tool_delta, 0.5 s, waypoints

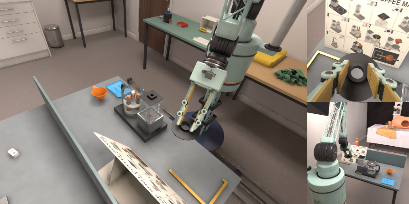R 179 526 460, -33 79 -51, -84 1 55, 46. Camera 767, 5 68 74, 100 -7 0

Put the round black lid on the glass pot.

R533655424479501525496
